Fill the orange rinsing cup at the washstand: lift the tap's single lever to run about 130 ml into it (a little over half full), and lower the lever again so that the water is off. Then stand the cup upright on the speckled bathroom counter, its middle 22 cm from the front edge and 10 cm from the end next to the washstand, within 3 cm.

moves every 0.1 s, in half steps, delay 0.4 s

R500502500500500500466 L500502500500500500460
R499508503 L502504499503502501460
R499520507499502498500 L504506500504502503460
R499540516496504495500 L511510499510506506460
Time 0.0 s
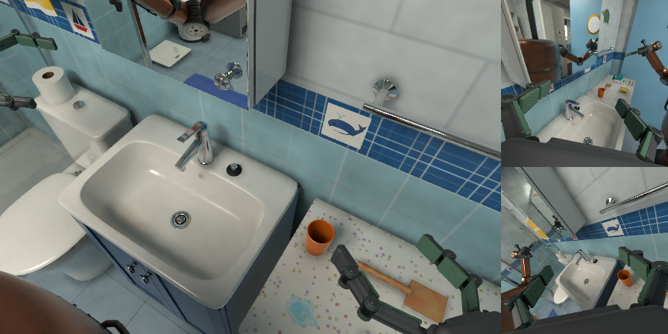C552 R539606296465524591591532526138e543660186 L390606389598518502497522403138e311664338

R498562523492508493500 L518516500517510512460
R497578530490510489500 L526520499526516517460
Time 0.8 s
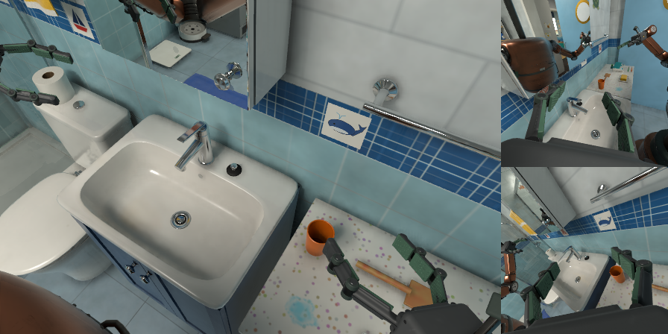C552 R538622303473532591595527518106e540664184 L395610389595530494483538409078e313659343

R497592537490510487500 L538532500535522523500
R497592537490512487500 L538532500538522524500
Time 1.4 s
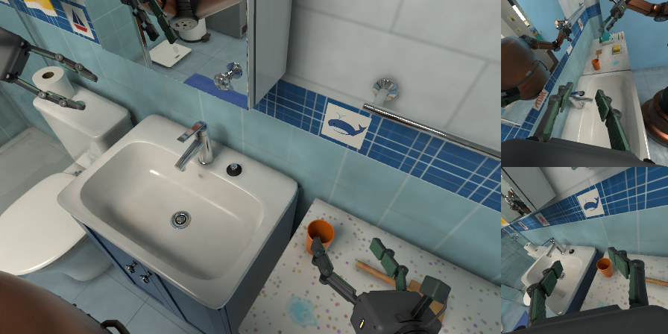C552 R538643312484541590598519509104e536668184 L404617389586549488458556429055e316653350

R496590535490510487500 L536532501537524522500e504454522
R496590535490510487500 L535530499535524523500
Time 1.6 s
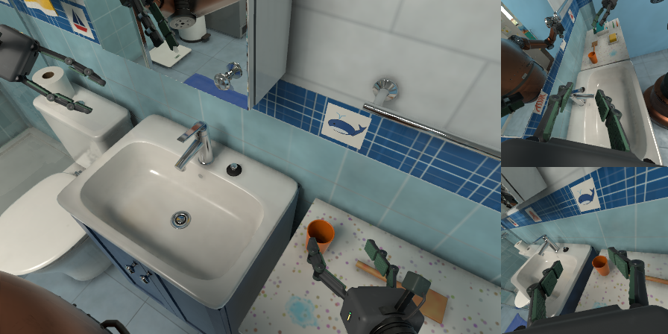C552 R538650315488544589599516505104e535669184 L407620389582557488450560438055e317650352

R496590535490510489500 L536530501535524523500
R497590537489510490500 L538530500535522523500
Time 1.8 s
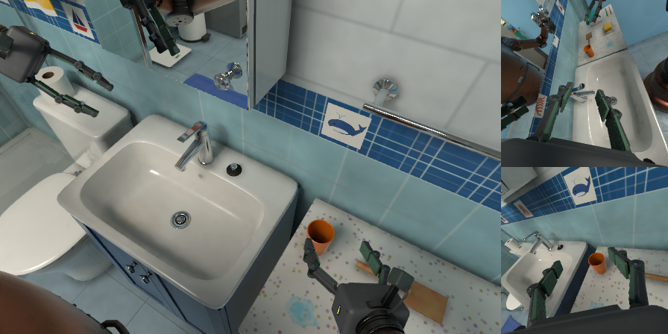C552 R537660318493548587599513500104e534671185 L411623389575565490440563451055e318644355

R496588535489510490500 L538530500535522523500
R497574530490510489500 L535528499534520521500
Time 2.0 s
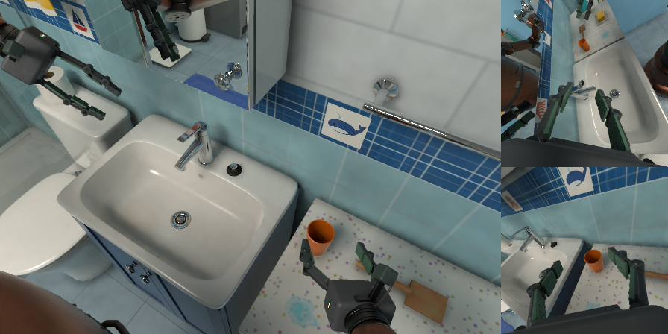C552 R537667321498551586600509497104e533673187 L414625389570571492432563462055e319641358

R499558521 L531526501531520519500
R499536512496504495500 L522520501525516515500
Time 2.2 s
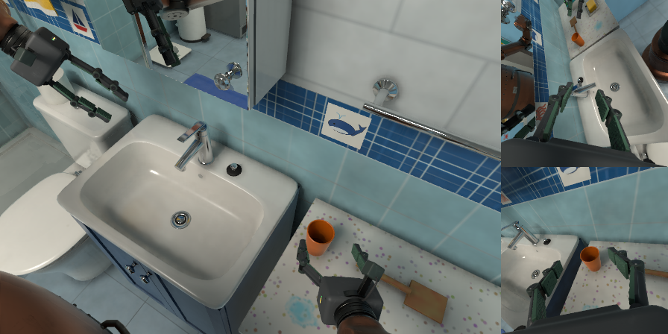C552 R537675325502553585600506494104e532675189 L418628389565576495426561473055e321638360

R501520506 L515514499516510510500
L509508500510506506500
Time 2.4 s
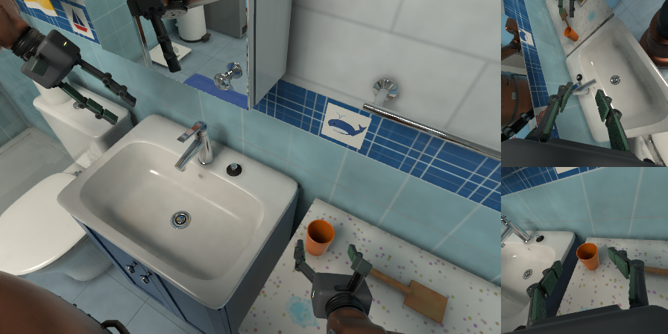C552 R537682327506556583600503491104e531677192 L421630389559581499420558484055e324635362

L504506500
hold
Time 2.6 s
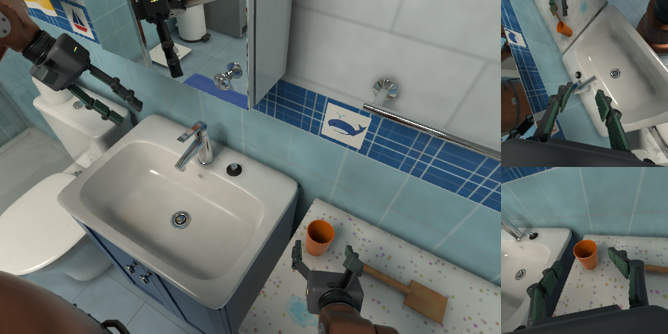C552 R537685329508557582599501490104e530679193 L423632389555583503417555493055e326634363

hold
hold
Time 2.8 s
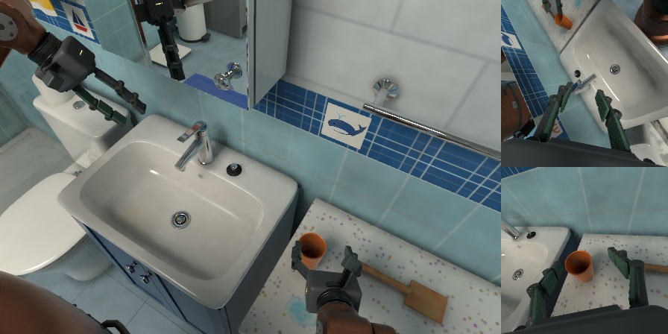C552 R537686329508557582599501489104e530679193 L424633389553585504415553497055e326633364

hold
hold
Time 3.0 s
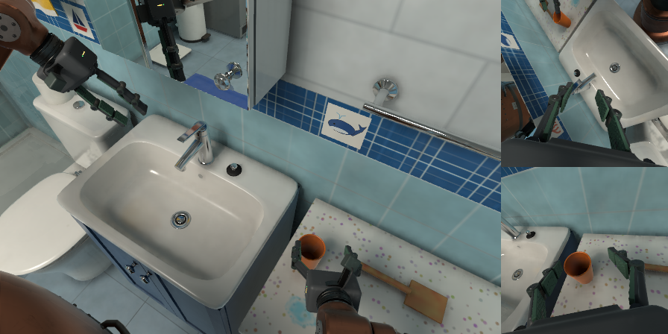C552 R537686329508557581599501489104e530679194 L424633389553585505415553498055e327633364

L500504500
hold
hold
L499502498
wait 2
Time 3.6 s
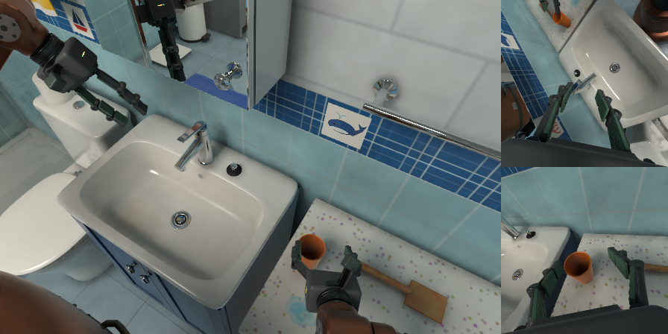C552 R537686329508557582599501489104e530679194 L424633389553585505415553498055e327633364

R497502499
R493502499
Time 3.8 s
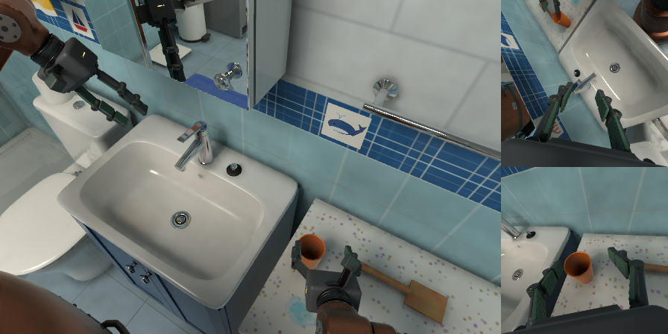C552 R537686329508557581599501489104e530679194 L424633389553585505415553498055e327633364

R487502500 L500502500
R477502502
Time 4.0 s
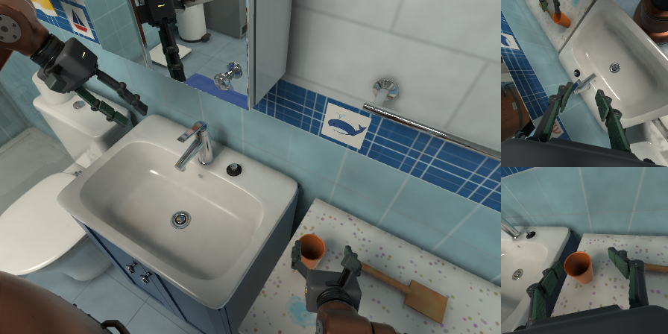C552 R537686329508557581599501489104e530679194 L424633389553585505415553498055e327633364

R470502503
R475502503
R481500502
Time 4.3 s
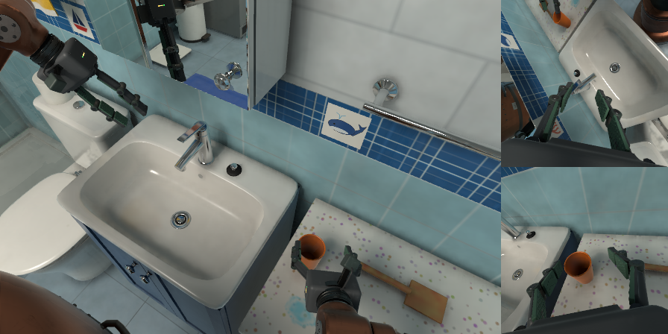C552 R536686329508557581599501489104e530679194 L424633389553585505415553498055e326633364

hold
R494502501
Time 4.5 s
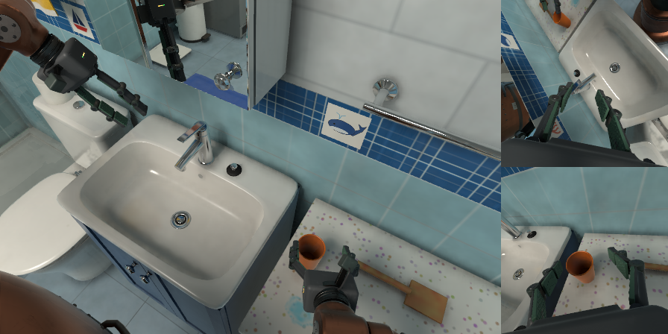C552 R534686329508557582599501489104e529680194 L424633389553585505415553498055e327633364

hold
hold
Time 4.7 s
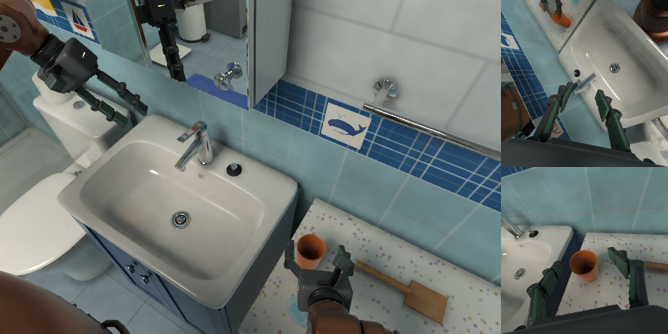C552 R532686330508557582599501489104e529680195 L424633389553585505415553498055e327633364

hold
hold
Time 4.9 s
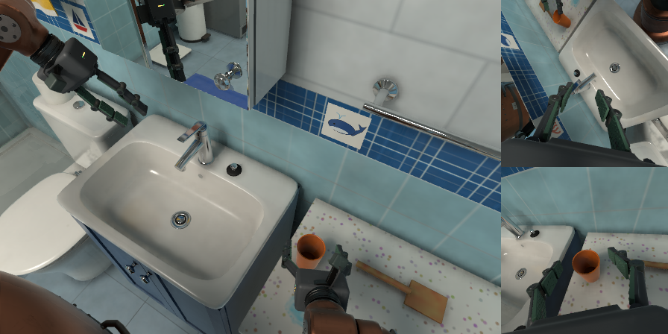C552 R531686330509557582599500489104e529681195 L424633389553585505415553498055e327633364

hold
hold
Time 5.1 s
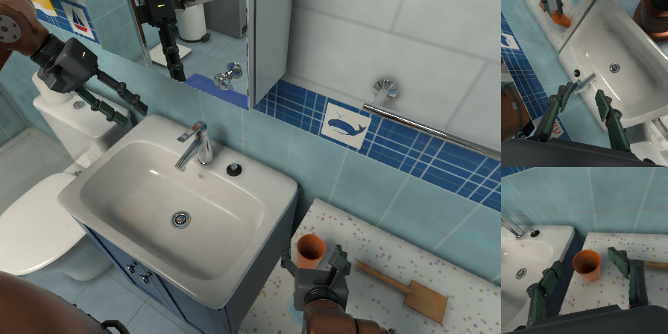C552 R531686330508557582599500489104e528681195 L424633389553585505415553498055e327633364

R501504497
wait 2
R500502500
hold
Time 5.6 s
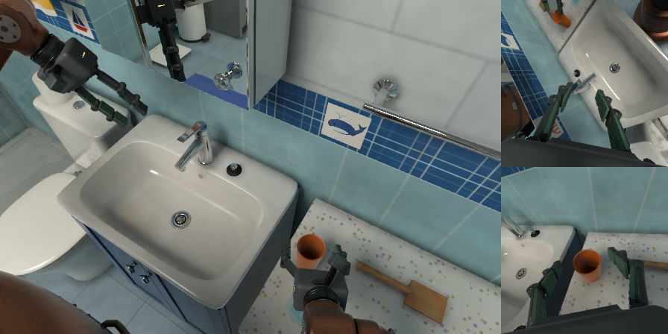C552 R531686330508557582599501489104e528681195 L424633389553585505415553498055e327633364

hold
R500508504
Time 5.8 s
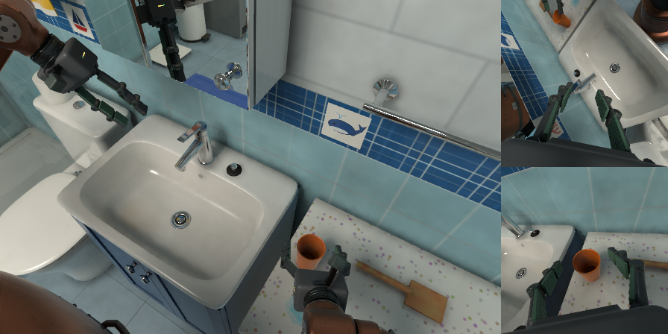C552 R531686330508557581599501489104e528681195 L424633389553585505415553498055e327633364

R502518508
R501536515
R501552522
R501562526
R504564527
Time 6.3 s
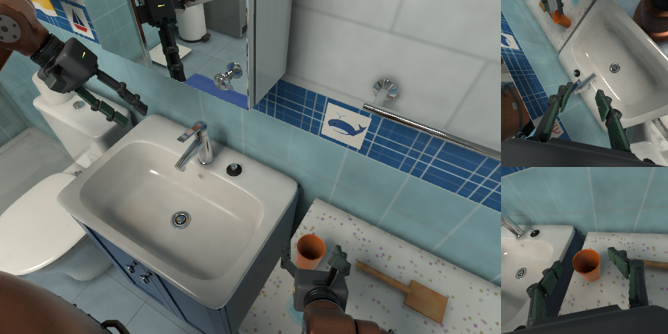C552 R531687330508557581599501489104e528681195 L424633389553585505415553498055e327633364

R503556525
R503548521
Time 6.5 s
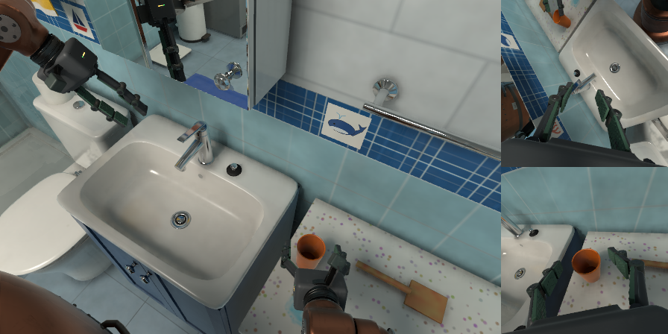C552 R531689331508557581599501489104e528681195 L424633389553585505415553498055e327633364

R501534515
R502524510
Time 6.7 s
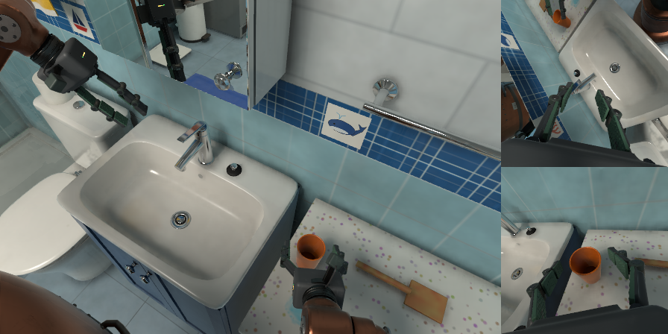C552 R531694333508557581599501489104e526683196 L424633389553585505415553498055e327633364

hold
hold
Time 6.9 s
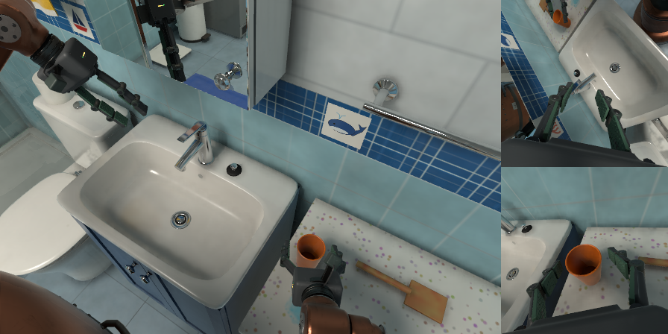C552 R532700336508557582599501489104e524685198 L424633389553585505415553498055e327633364

hold
R499502498500500500460
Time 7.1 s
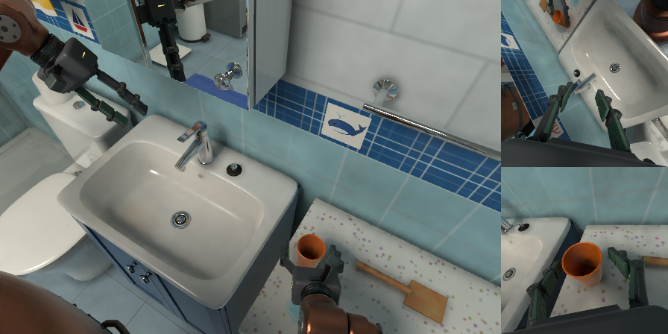C552 R532702337508557582599501489104e524685199 L424633389553585505415553498055e327633364

R499502498500500500460
R499502498500500500460
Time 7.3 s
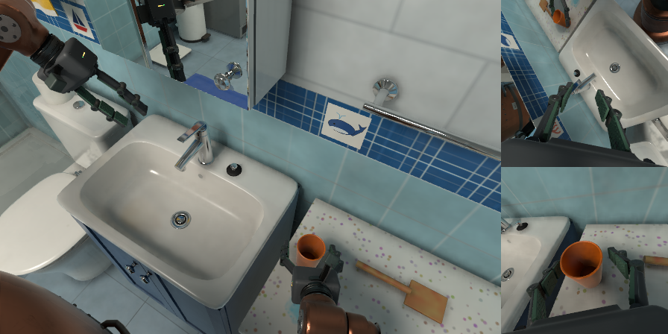C552 R532703338508557581599501489104e524686199 L424633389553585505415553498055e327633364

R500502500500500500460
R500502500500502500466
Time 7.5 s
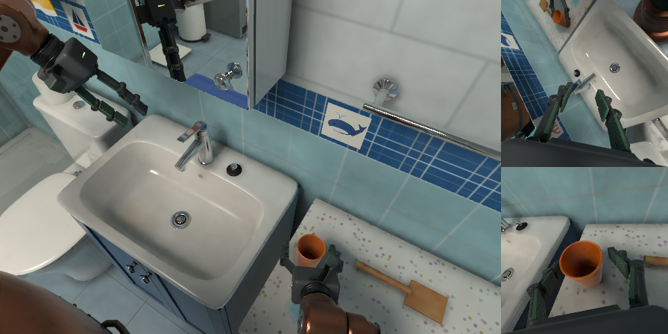C552 R532703338508557582599501489104e524686199 L424633389553585505415553498055e327633364

hold
hold
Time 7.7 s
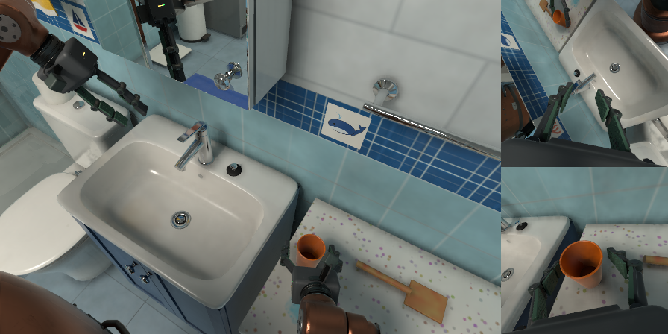C552 R532703338508557581599501489094e523686199 L424633389553585505415553498055e327633364

hold
hold
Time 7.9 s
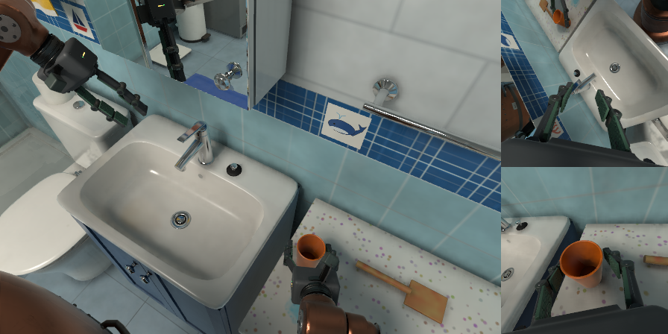C552 R532703338508557581599500489077e523686199 L424633389553585505415553498055e327633364

R500502500500498500492
R500500500
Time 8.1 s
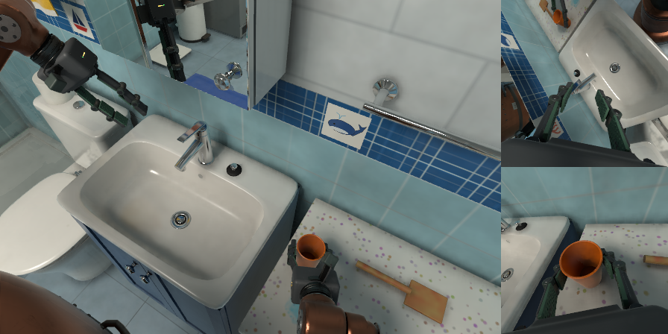C552 R532703338509557581599501489063e523686199 L424633389553585505415553498055e327633364

R498494501
R496482500
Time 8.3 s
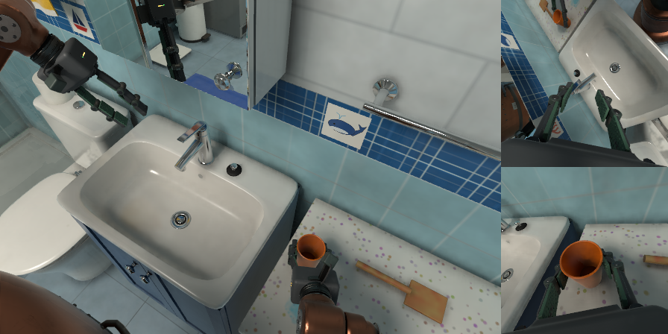C552 R532703338509557581599501488063e523686199 L424633389553585505415553498055e327633364

R494462501
R490444502
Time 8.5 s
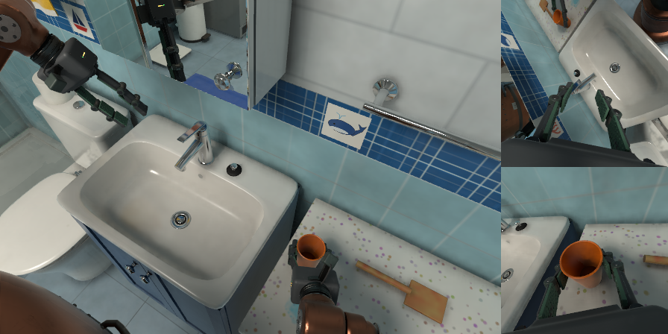C552 R532703338509557581599500489062e523686199 L424633389553585505415553498055e327633364

R488432503
R486430504
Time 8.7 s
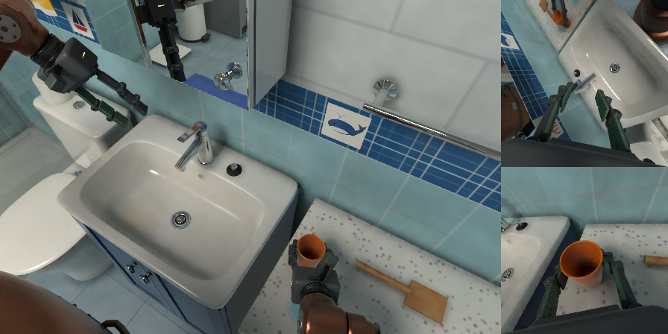C552 R532703338508557581599501489062e524686199 L424633389553585505415553498055e327633364

R489444501
R492460502
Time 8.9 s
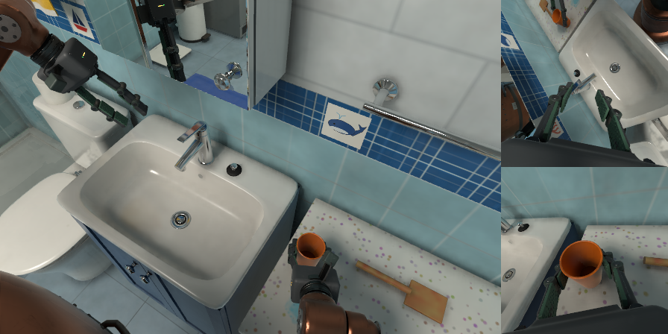C552 R531700338508557582599501489062e525685200 L424633389553585505415553498055e327633364

R496480500
hold
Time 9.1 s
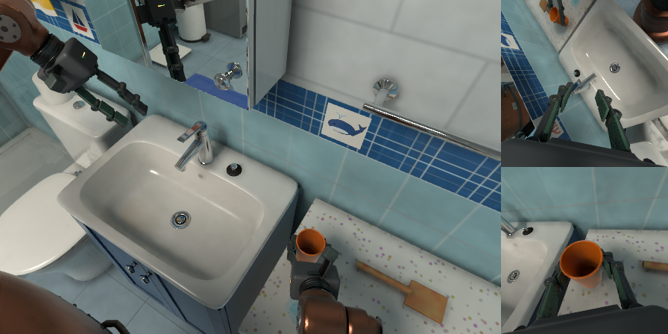C552 R530694338509557582599500489062e526684202 L424633389553585505415553498055e327633364

hold
hold
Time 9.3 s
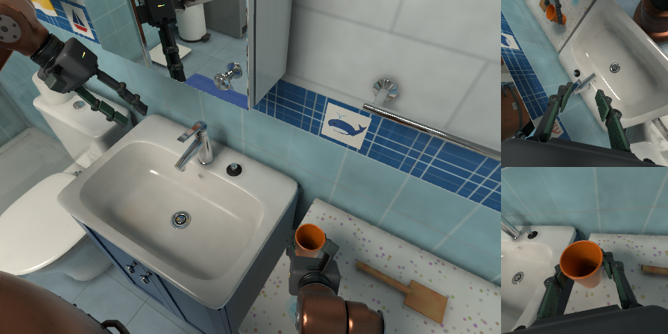C552 R529689338509557581599500489062e528683203 L424633389553585505415553498055e327633364

R491500504 L503504501503502501500
R479502512500496500500e492508517 L507510501506504504500
